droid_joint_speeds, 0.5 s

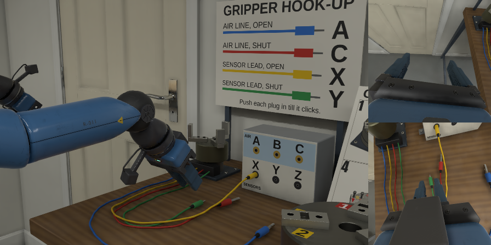R joints 4 -5 99 -1 -52 1, 546 -250 917, 65 -5 -76, -8 -100 0, 24. L joints 3 -13 115 8 -55 163, 517 212 987, 73 -8 -68, -18 -98 -8, 94. Torso joints 806. Base. Camera -96 -754 1209, 76 62 -20, 63 -78 -1

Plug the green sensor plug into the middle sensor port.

[0.01, 0.12, -0.39, 0.03, 0.28, -0.05, 0.74, 0.00, 0.00, 0.00, 0.00, 0.00, 0.00, 0.00, 0.000, 0.000, 0.000, 0.000]
